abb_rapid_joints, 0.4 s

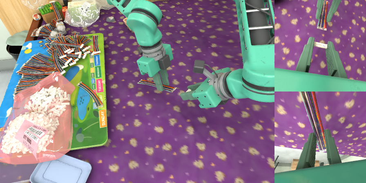R joints -15 -28 38 88 37 -96 4, 419 -86 115, 26 22 -94, -64 76 0, 21. L joints -15 44 16 17 79 -128 100, 482 -33 154, -52 -42 -75, -63 77 1, 28. Torso joints 58. Camera 848 -209 643, -63 5 -78, 13 99 -4
T_ROB_R: MoveAbsJ [-15.2,-27.9,38.3,87.9,37.4,-95.8,3.9], vmax, fine, tool0;
T_ROB_R: g_MoveTo 20.6;
T_ROB_L: MoveAbsJ [-15.4,44.3,15.9,16.7,79.2,-127.8,100.2], vmax, fine, tool0;
T_ROB_L: g_MoveTo 27.7;
Set_torso [57.7];

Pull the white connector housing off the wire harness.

T_ROB_R: MoveAbsJ [-17.1,-22.2,37.0,79.1,35.4,-100.5,7.8], vmax, fine, tool0;
T_ROB_R: g_MoveTo 0.0;
T_ROB_L: MoveAbsJ [-16.1,39.4,15.9,24.8,65.9,-120.4,96.7], vmax, fine, tool0;
T_ROB_L: g_MoveTo 0.3;
